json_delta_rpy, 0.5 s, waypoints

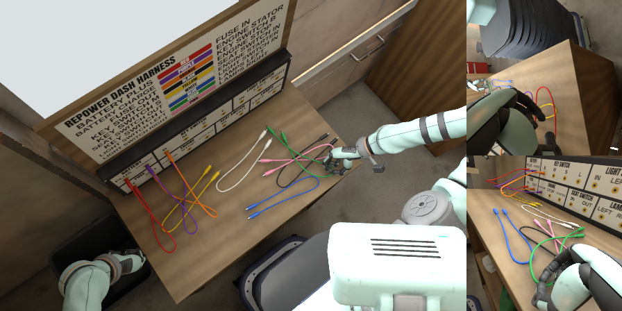R 299 -247 7, -28 46 -84, 89 45 -5, 0, tips 14 32 91, 16 43 92, 6 37 55. L 445 343 144, 60 3 -80, 53 74 42, 10, tips 14 -23 90, 14 -56 91, 5 -36 63. Base. Camera 242 160 1075, 25 -18 -95, -60 -80 0

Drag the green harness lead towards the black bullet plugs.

{"right": {"position": {"x": -6.5, "y": -3.1, "z": 2.8}, "grip": 0.66, "thumb": {"thumb_x": -1.3, "thumb_y": -36.0, "thumb_z": 13.4}, "index": {"index_x": -3.2, "index_y": 45.6, "index_z": 12.1}, "middle": {"middle_x": -0.7, "middle_y": -0.4, "middle_z": 7.5}}, "left": {"position": {"x": -0.7, "y": 0.2, "z": 0.3}, "thumb": {"thumb_x": -0.3, "thumb_y": -0.4, "thumb_z": -0.2}, "index": {"index_x": -0.5, "index_y": -0.1, "index_z": 0.0}, "middle": {"middle_x": -0.4, "middle_y": -0.1, "middle_z": 0.0}}}
